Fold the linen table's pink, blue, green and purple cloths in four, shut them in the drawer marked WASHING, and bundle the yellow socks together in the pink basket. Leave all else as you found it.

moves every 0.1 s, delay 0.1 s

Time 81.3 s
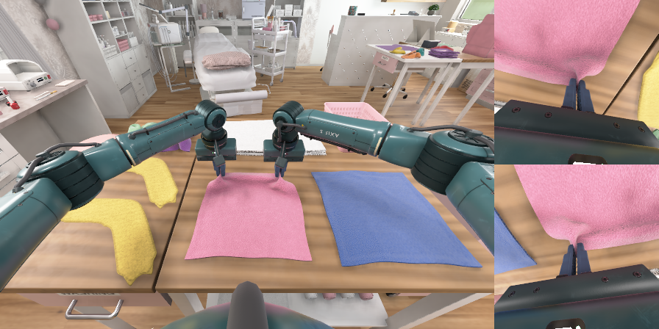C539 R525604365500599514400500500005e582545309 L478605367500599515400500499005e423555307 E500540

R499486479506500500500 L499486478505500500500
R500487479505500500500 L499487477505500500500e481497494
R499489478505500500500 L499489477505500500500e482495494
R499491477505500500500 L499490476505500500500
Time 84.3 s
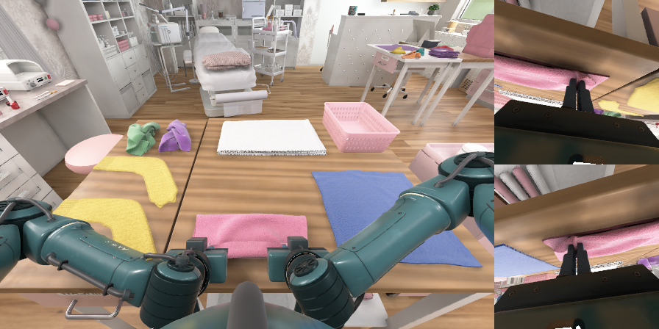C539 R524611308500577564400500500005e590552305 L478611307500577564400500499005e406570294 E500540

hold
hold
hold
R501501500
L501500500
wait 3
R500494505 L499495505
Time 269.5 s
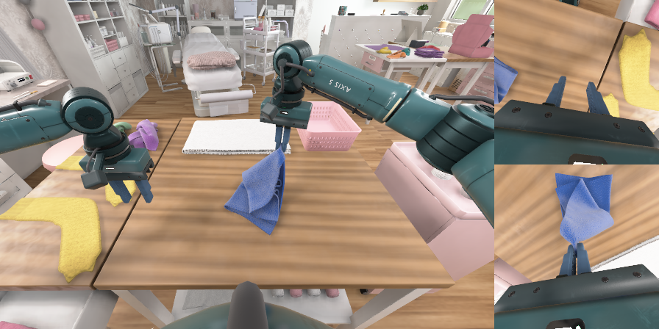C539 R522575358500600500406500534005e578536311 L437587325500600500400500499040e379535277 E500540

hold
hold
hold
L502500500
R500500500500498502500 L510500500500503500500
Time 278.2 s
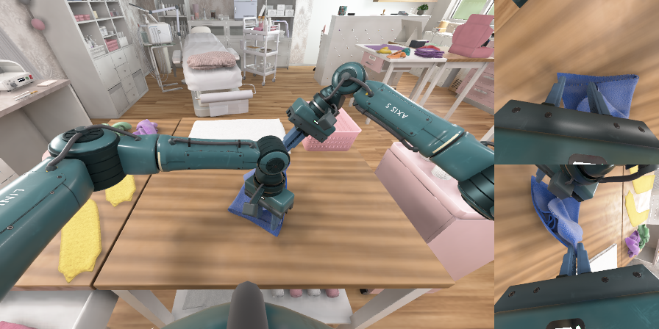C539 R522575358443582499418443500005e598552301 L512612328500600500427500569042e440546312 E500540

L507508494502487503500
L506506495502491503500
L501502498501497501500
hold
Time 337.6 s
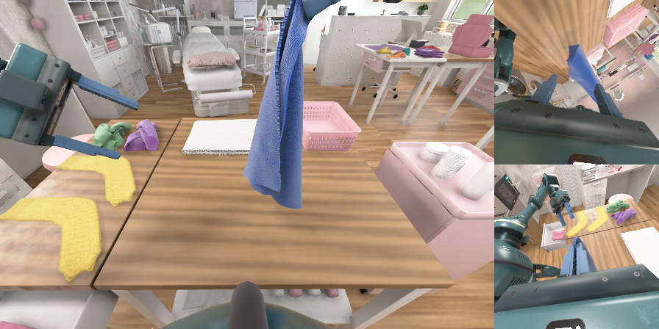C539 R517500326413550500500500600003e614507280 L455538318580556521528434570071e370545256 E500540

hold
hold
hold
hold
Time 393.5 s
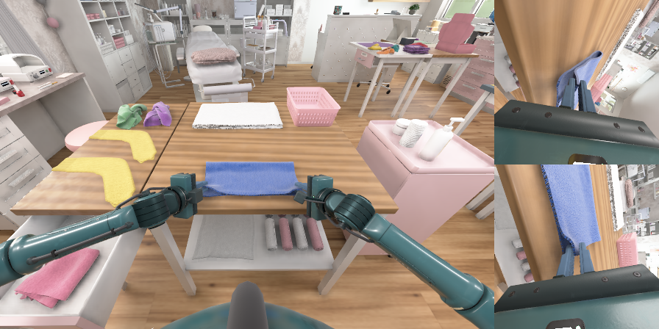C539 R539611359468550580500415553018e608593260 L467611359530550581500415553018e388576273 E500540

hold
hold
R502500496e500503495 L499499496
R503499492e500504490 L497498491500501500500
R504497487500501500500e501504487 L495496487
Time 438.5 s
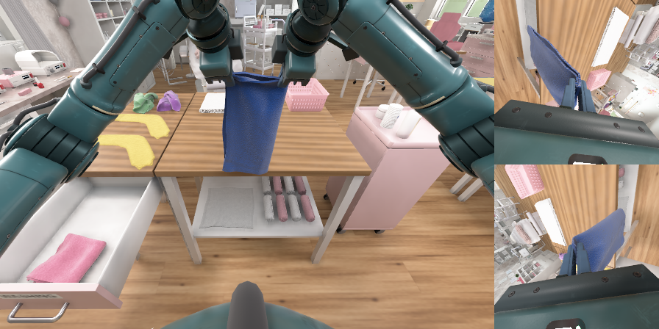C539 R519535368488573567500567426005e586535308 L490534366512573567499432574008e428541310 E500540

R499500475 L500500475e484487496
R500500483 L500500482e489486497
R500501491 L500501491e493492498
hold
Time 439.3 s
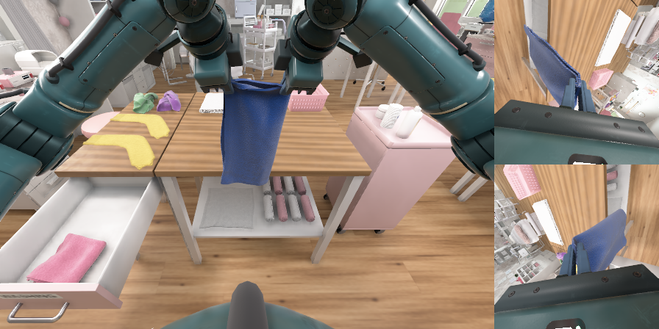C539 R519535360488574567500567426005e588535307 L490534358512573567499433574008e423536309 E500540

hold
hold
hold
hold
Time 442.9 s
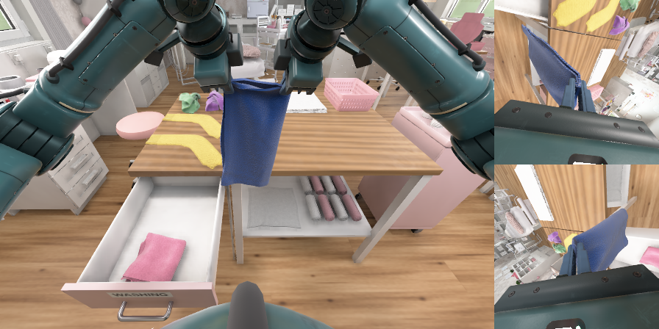C539 R519535360488574567500567426005e588535307 L490534358512573567499433574008e423536309 E500540

B499540500
B499540500
B500539500
R500500500 B500539500
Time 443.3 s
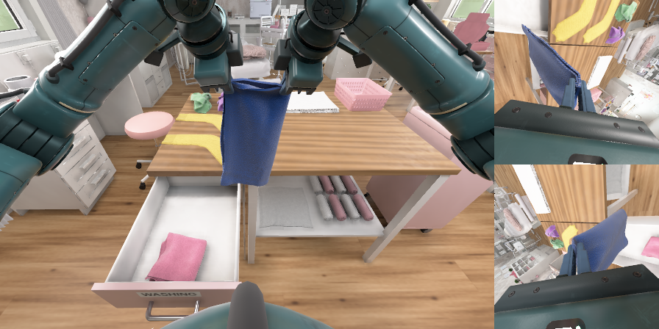C539 R519535360488574567500567426005e588535307 L490534358512573567499433574008e423536309 E500540

B499538500
B499537500
B499535500
B500534500
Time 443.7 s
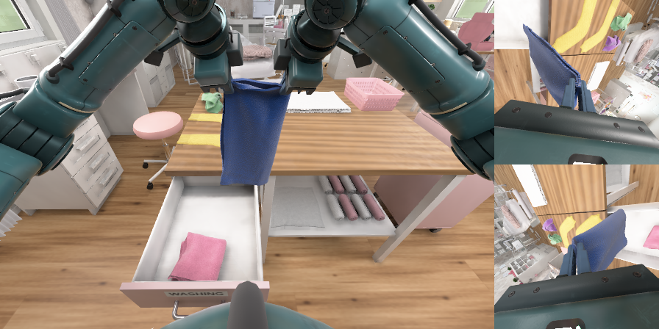C539 R519535360488574567500567426005e588535308 L490534358512573567499433574008e423536309 E500540

B500533500
B499531500
B499529500
B500527499
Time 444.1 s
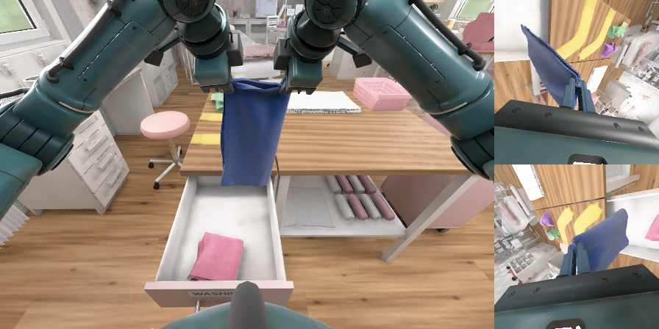C539 R519535360488574567500567426005e588535308 L490534358512573567499433574008e423536309 E500540

B500525499
B499523500
B499520500
B500518500
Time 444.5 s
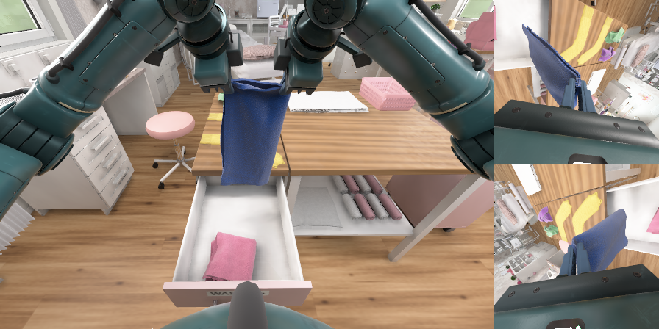C539 R519535360489574567500567426005e588535308 L490534358512573567499433574008e423536309 E500540

B500516500
B500514500
B500511500
B500508500
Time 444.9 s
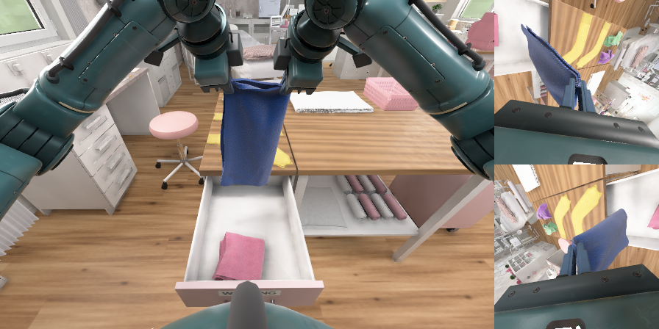C539 R519535360489574567500567426005e588535308 L490534358512573567499433574008e423536309 E500540

B500506500
hold
hold
hold
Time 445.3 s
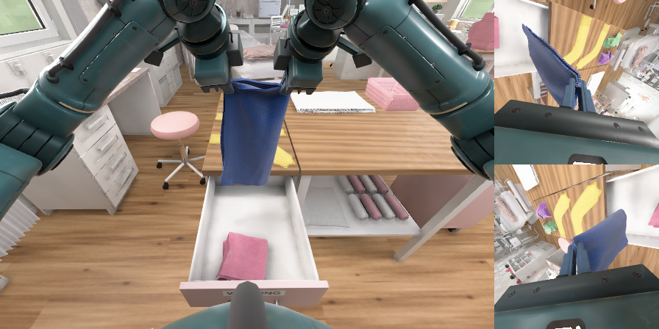C539 R519535360489574567500567426005e588535307 L490534358512573567499433574008e423536309 E500540

hold
hold
hold
hold
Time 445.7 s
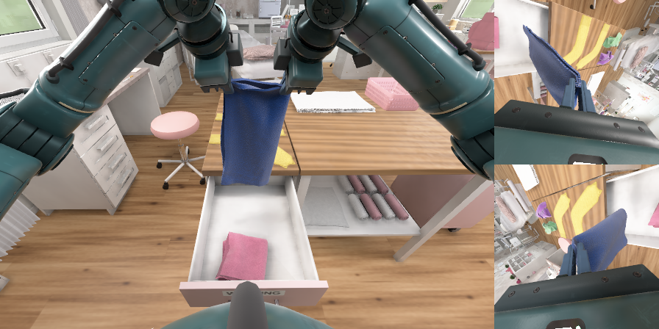C539 R519535360488574567500567426005e588535307 L490534358512573567499433574008e423536309 E500540

hold
hold
hold
hold
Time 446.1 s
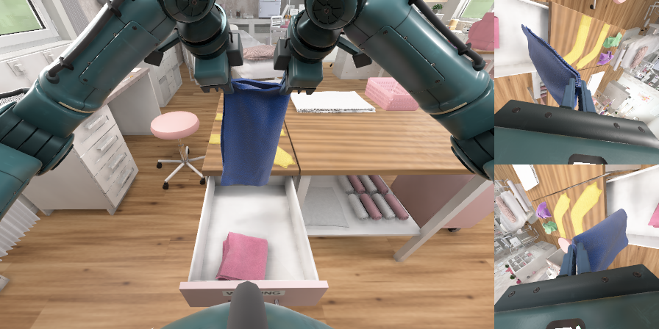C539 R519535360488574567500567426005e588535307 L490534358512573567499433574008e423536309 E500540

hold
hold
hold
hold
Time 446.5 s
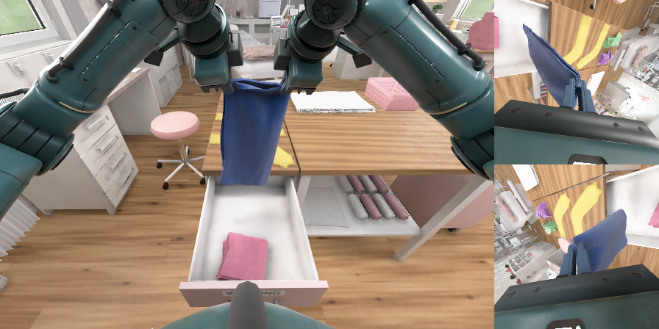C539 R519535360488574567500567426005e588535307 L490534358512573567499433574008e423536309 E500540

hold
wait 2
R499505497 L499505498
R499510494 L499512496e493502498
R498516492499500500500 L498518495499500500500e487500496
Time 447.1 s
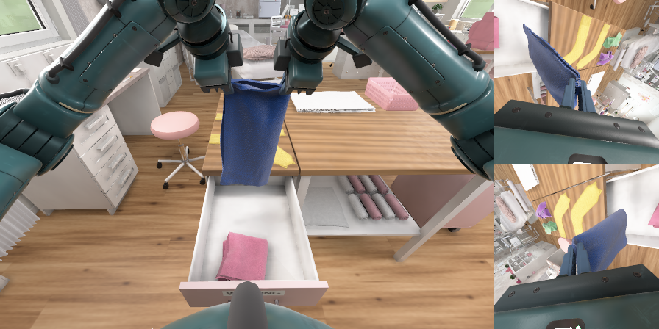C539 R519537359488574567500567426005e588536307 L490535358512573567499433574008e421537309 E500540

R498519491 L497522494498500500500
R498521490498500500500 L497524493
R498521490 L498524493499500500500
R498521491498499500500 L498524493498500500500
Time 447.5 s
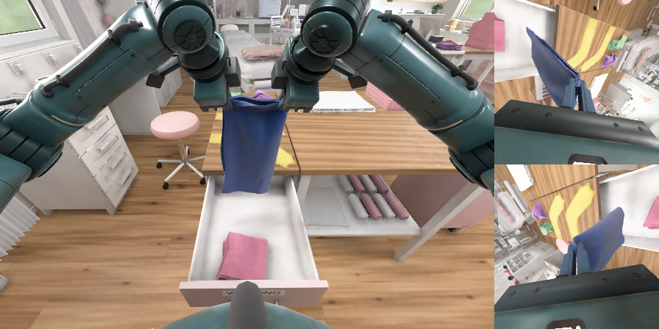C539 R518544355488575565500566425005e590541307 L489544355512574566499434575008e417540307 E500540

R498522491 L499525493
R499523492 L499525493
R500523492499500500500 L499524493498500501500
R500524492498500501500 L500524493
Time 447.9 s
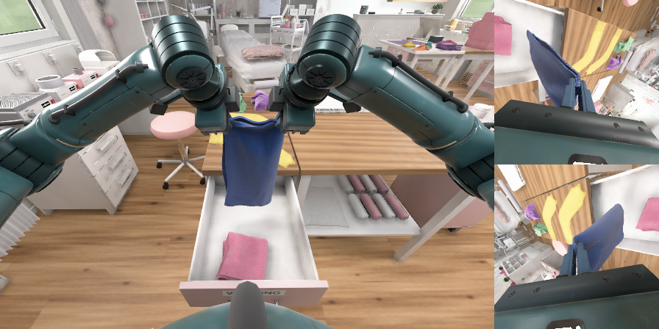C539 R518554352488575564501565424005e592546305 L489555352512575565499435576008e415546306 E500540

R500524492 L500524493499500500500
R500524493498500500500 L500524493499500500500
R500524493 L500524493498500500500
R500524494 L500524494
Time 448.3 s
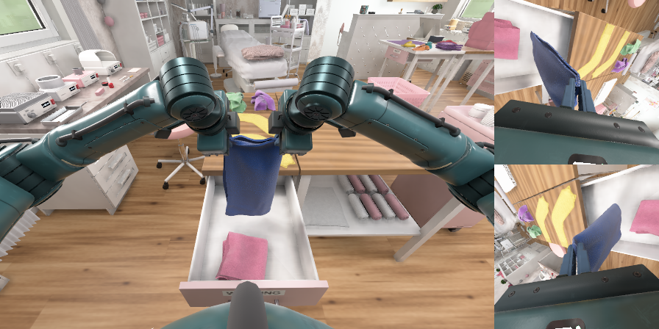C539 R518564348487577563500563422005e594552303 L489565349512577563500437577008e413552304 E500540

R500525495498500500500 L500524495498500500500
R500525498 L500524498
R500525501 L500524501
R500524505 L500525505
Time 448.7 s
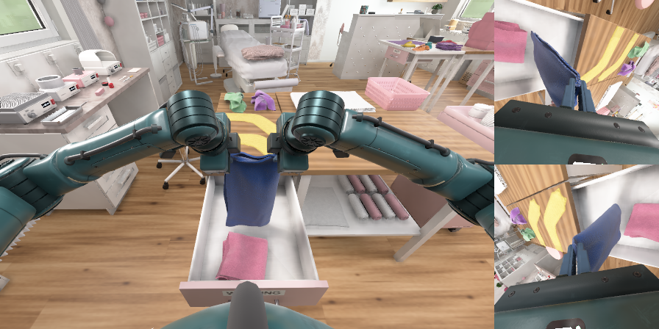C539 R518575347487578561500562421005e595558301 L489576348512578561500438579008e412558302 E500540

R501523507 L500523508
R501522511 L500522511
R500520514 L500520514
R500518517 L499518517
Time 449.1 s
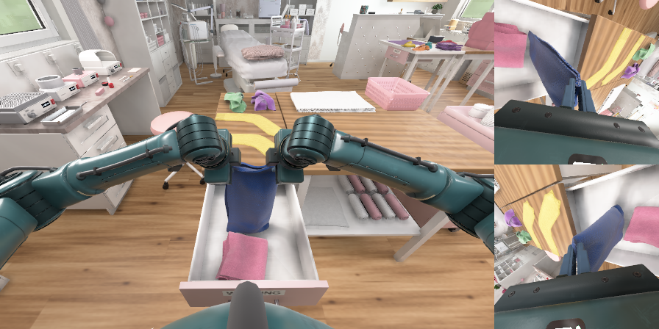C539 R518585351487578561500562421005e596562300 L489586351512578561500438579008e411562301 E500540

R500517518 L500517518
R501516519 L500515519
R501516519 L500515519
R500516518 L501515519
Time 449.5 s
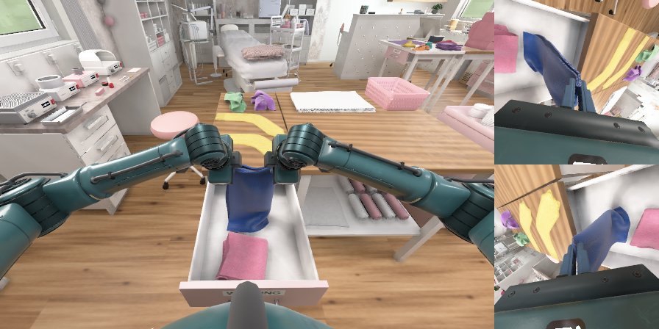C539 R518592359487578561500562421005e594564300 L488593359511578561500438579008e413564301 E500540

R500516518 L501516519500500499500
R500516518 L500517518
R500517517 L499517518
R501518517500500499500 L500517517
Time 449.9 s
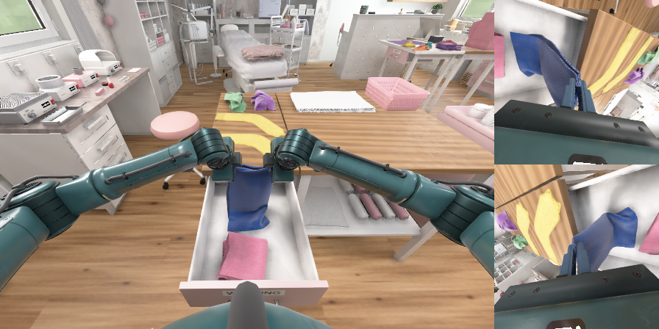C539 R518599367487578561500562421005e591567300 L488600367512578561500438579008e415567301 E500540

R501518517 L501518517
R500518517e493501502 L500518517500499500500
R500517517 L500517517
R500517517 L500517517
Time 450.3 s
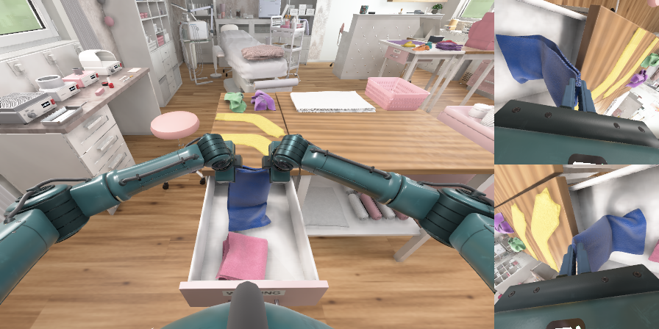C539 R518607374488578561500562421005e588568301 L488608375511578561499439579008e419569301 E500540

R501518516 L500518517
R500514513 L500514513
R500509508 L500509509
R500504504 L500504504
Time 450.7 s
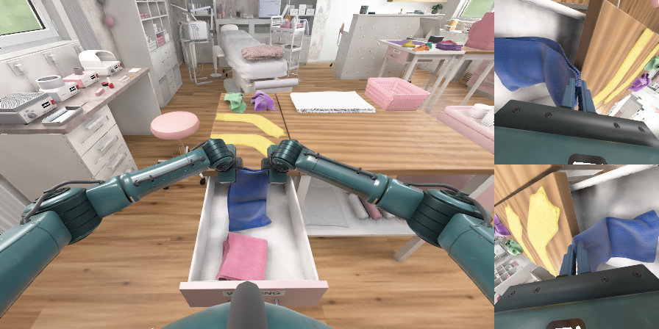C539 R518614381488578561500562421005e585570301 L488614381511578561499439579008e423571302 E500540

hold
R500500500
L500500500
hold
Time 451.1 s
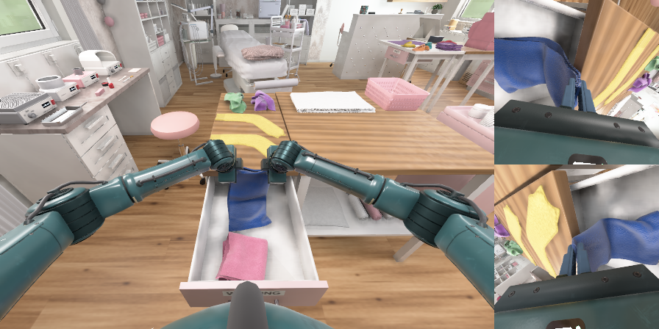C539 R518614381488578561500562421005e584570302 L488615382512578561500438579008e423571302 E500540

hold
R500500499
L500500499
hold
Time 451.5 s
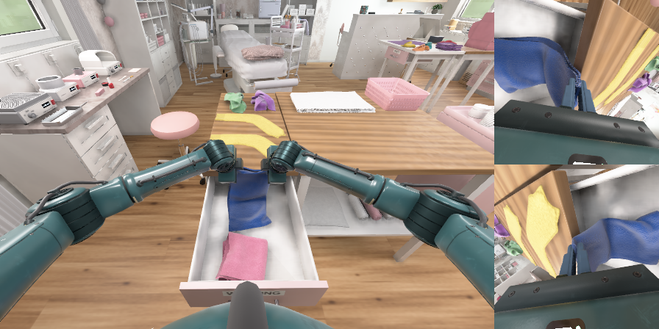C539 R518614381488578561500562421005e584570301 L488615382511578561499438579008e423571302 E500540

hold
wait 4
R499503496 L500502496
R499505492499499500500 L499505491499500500500
R499508488498499500500 L499508487498500500500
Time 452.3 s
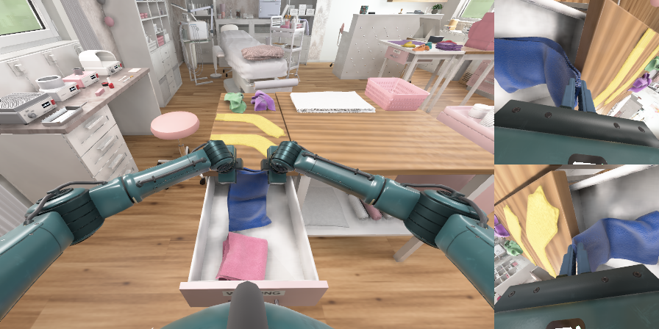C539 R517615380488578561500562421005e585571301 L488616380511578561499439579008e422572301 E500540

R499509487497500500500 L499509485
R499511486 L499510483498501500500
R499512486498500500500 L498512483
R499514486497500500500 L499512484498500500500
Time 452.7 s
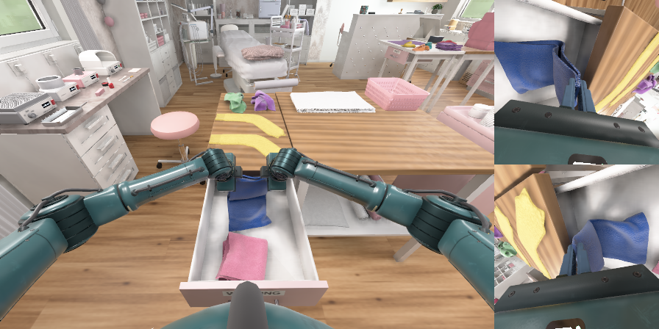C539 R517619374487580559501559420005e587573299 L488620374512580559500441580008e419574298 E500540

R499514487 L499513485497500500500
R499515487498500500500 L499514486497500500500
R500514488498499500500 L500515486498500500500
R500515489497500500500 L500516487498500500500
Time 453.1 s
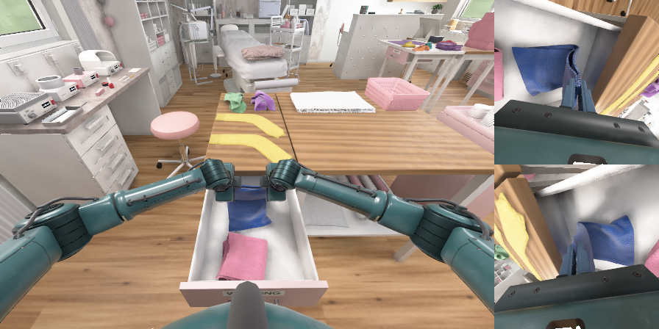C539 R517625369487582556501557418005e588576297 L488626368512582556500443582008e417577296 E500540

R499516489497500500500 L500516487498500500500
R499516490498500500500 L499516488498500500500
R499517490498500500500 L499516489498500500500
R499517491497500500500 L499517490497500500500
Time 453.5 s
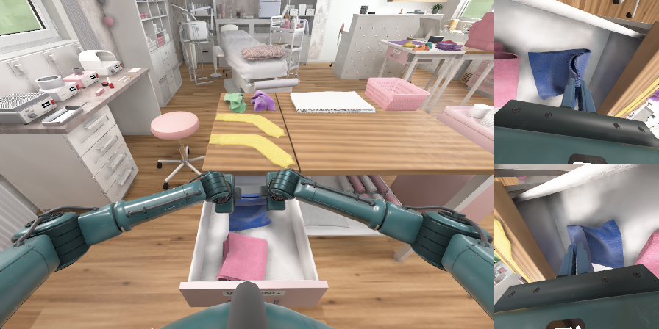C539 R517632364487583554501554416005e588579295 L487632362512583554500445584008e416580294 E500540

R499517492 L499518490497500500500
R499518493498500500500 L499518491498500500500
R500518494497500500500 L499518491498500500500
R500514495 L499514493498500500500
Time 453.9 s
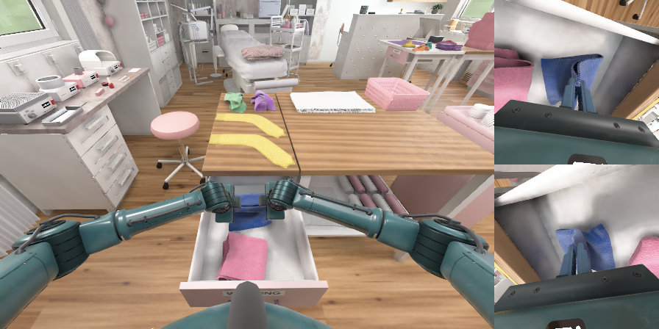C539 R516639361487585551501551414005e586582294 L487640358512585551500448586008e416583291 E500540

R499510496 L500510496
L500505498499500500500
R500502500499500500500
hold
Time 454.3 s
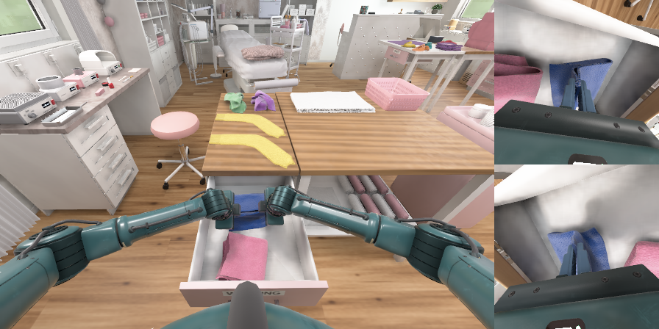C539 R516643360487586550501550414005e586583293 L487644356512586550500450587008e417584291 E500540

hold
R500500497501500500500 L500500497501500500500
R500501494 L500501494
R500502493501500500500 L500502492501499500500
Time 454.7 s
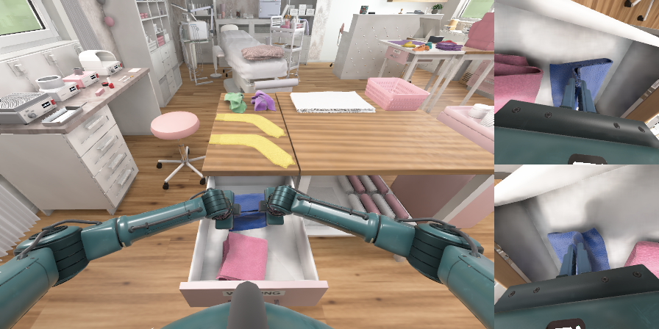C539 R516643359487586550501550414005e587583292 L487644355512586550500449586008e416585290 E500540

R500502493501500500500 L500502493501499500500
hold
hold
hold
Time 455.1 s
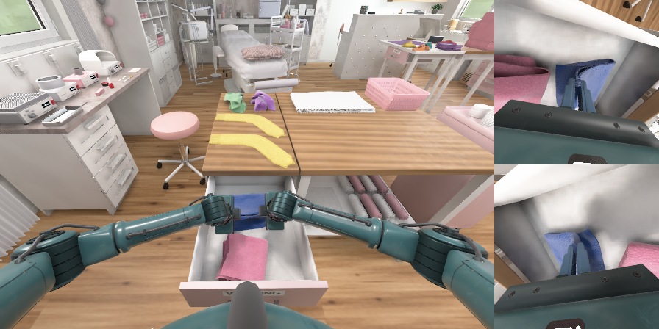C539 R516644357487585551501552414005e587584291 L487644353512585551499448586008e416585289 E500540

hold
hold
R500500500500500500525 L500500500500500500522
hold
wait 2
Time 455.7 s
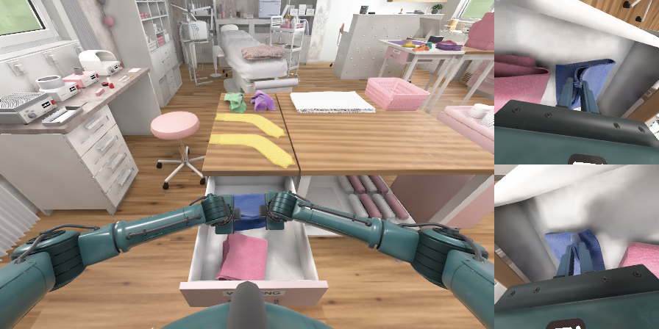C539 R516644357487585551501552414020e587584291 L487644353512585551499448586024e416585289 E500540

hold
hold
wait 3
R500498497 L500499496
R499497493 L500497493
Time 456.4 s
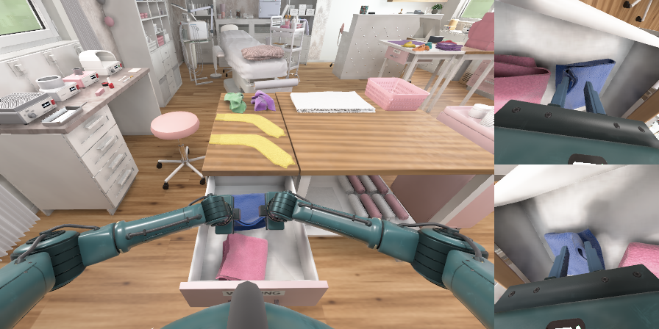C539 R516643357487585551501552414030e588584291 L487644353512585551499448586030e415585289 E500540

R499494489500501500500 L499494490
R500492488 L500491488500501500500
R500490488e508496500 L500490487
R500489489 L500489488
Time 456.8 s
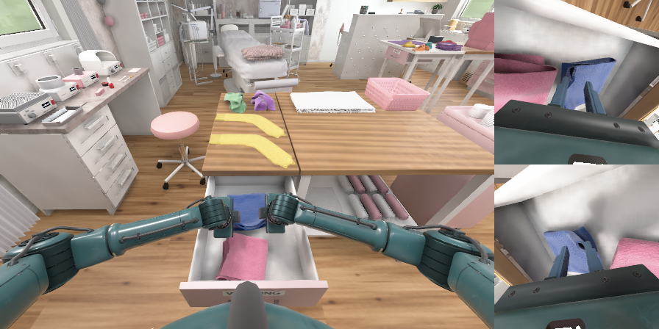C539 R516640352488585551500552414030e590583291 L487641348512585551500448586030e413585288 E500540

R500488490 L500488490
R500487490 L500487490
R499487490 L500487490
R499487490 L499487491
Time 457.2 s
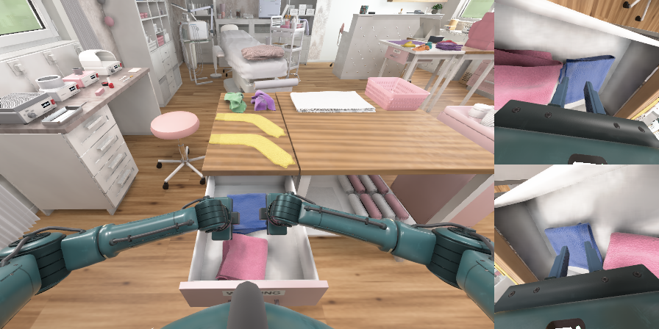C539 R516634347488585551500552414030e593582290 L487635343512585551500448586030e410584287 E500540

R500487491 L500487491e496494502
R500487492 L500487492
R500486493 L500486492
R500486493 L500486493
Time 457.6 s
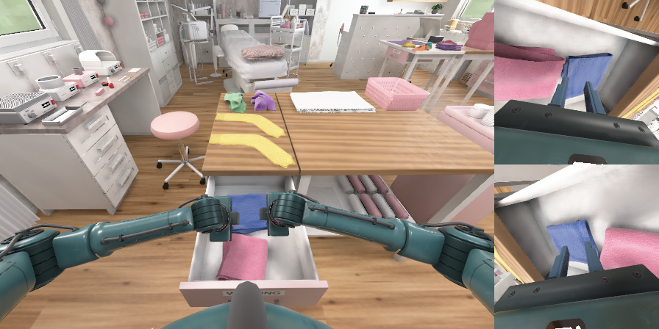C539 R516629343488585551500551414030e594580290 L487630340512585551499448586030e409582288 E500540

R500488495 L500489495
R500492497 L500492497
L500496498
R499499499
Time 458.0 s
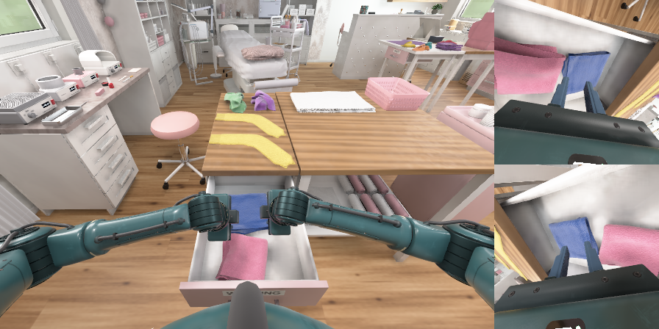C539 R516625342488585551500552414030e595579291 L487626338512585551499448586030e408581288 E500540

hold
R500500500
R500500500499500500520 L499499500500500500520
R500500497497500500500 L496493500501500500500
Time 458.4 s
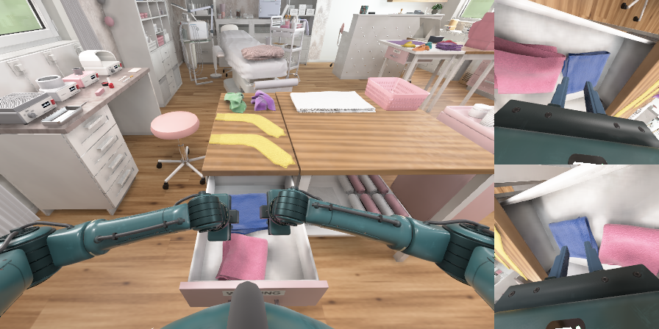C539 R516625342488585551500551414031e595579291 L487626338512585551499449586034e408581288 E500540

R498500494494500499500 L492484501502501499500
R497501491491501499500 L487475502503501499500
R495502488488501498500 L483470503503501498500
R494502486486501498500 L482468504504502498500
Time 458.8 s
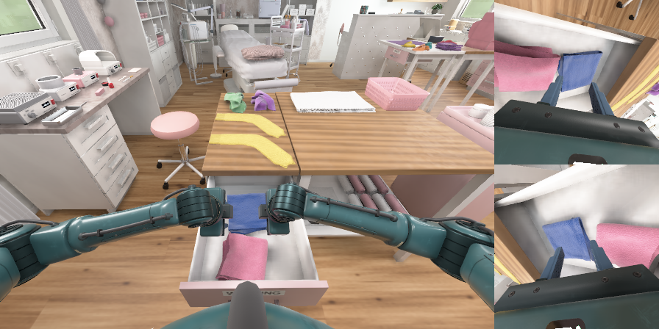C539 R515626338490591539501540408050e592579293 L482616339514583554499445584050e402577287 E500540

R494503486486501498500 L481468505504502498500
R493507484485501497500 L481468508506502497500
R491510482485500497500 L482469512508503496500
R490515481486500497500 L482471517509504496500
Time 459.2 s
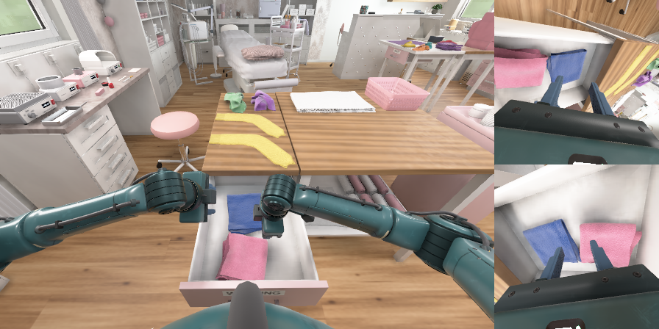C539 R512628331494598519501519402050e586580295 L474603342520577560500438579050e393570283 E500540

R491521482486501496500 L483472521509504496500
R493525487488501496500 L484475524508504496500
R496527492490500497500 L484477527508504496500
R499531497 L485479529508503496500
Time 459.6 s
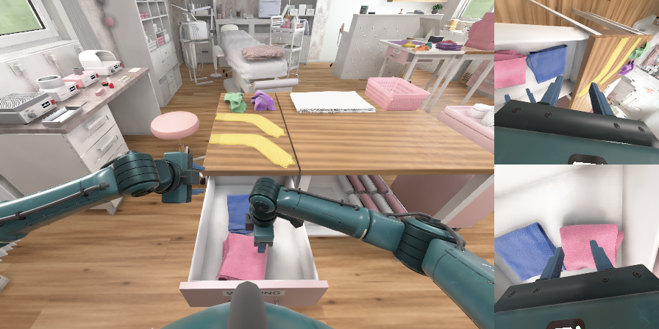C539 R509638326500600501501501400050e579583296 L467592352528568568501429571050e386564278 E500540

R500532499498500500500 L486481529507503496500
R500527500 L490486523505502497500
R500519500 L493491515504501498500e497493499
R500510500 L497495508
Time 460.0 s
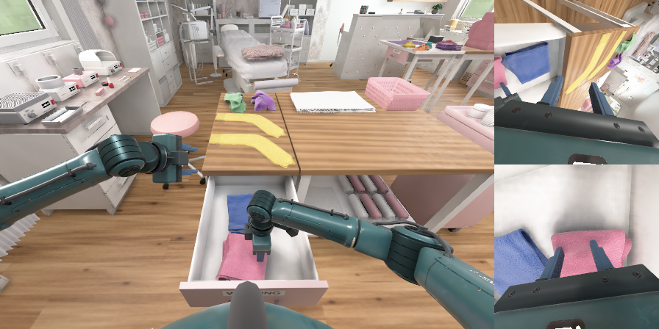C539 R509650325500600499501499400050e577587293 L462586361533561572500424565050e384562277 E500540

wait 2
R500500500
hold
R500502500
R500503500
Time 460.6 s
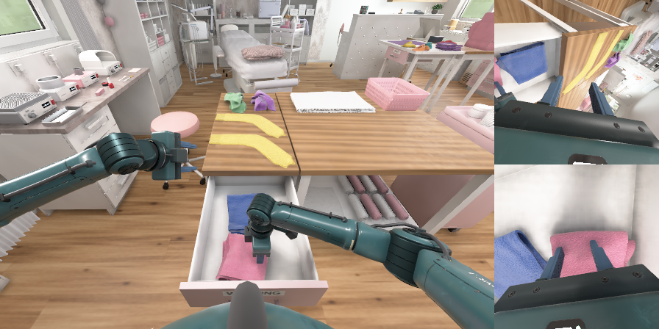C539 R509651325500600500501500400050e577587293 L462585362533560572500423564050e384561277 E500540

R500503500
R500503500
R500504500
R500504500
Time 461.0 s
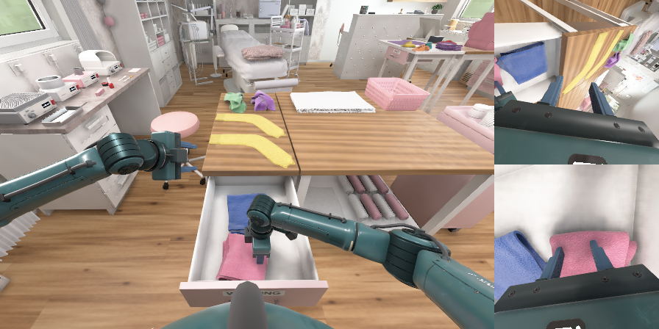C539 R509652326500600500501500400050e576588293 L462585362533560572500423564050e384561277 E500540

hold
R500502499
hold
hold
hold
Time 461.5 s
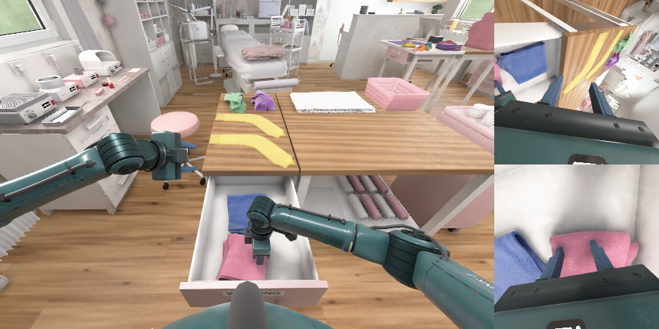C539 R509653325500600500501500400050e576588293 L462585362533560572500423564050e384561277 E500540

R500502500500500500490
R500502500500500500490
R500503499500500500490
R500503499500500500490
R501502499499500500490
